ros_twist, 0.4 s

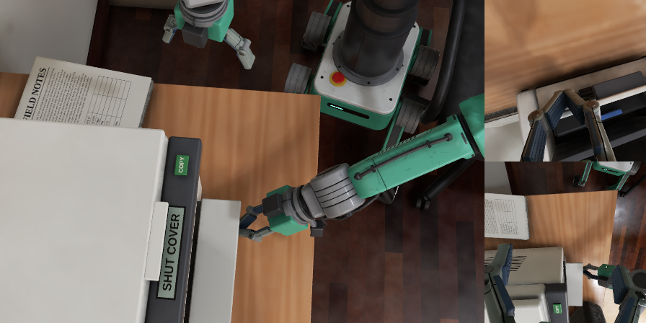R 488 -248 331, 0 0 -100, 0 100 0, 116. L 684 -121 66, 40 -65 -64, 90 41 13, 0. Camera 951 -14 1233, -32 -12 -94, -35 94 0

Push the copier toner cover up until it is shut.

right_twist: {linear: {x: 0.000, y: -0.001, z: 0.000}, angular: {x: 0.00, y: 0.00, z: 0.00}}
right_gripper: {position: 0.116}
left_twist: {linear: {x: 0.012, y: -0.044, z: 0.104}, angular: {x: 0.00, y: 0.01, z: 0.00}}
left_gripper: {position: 0.000}
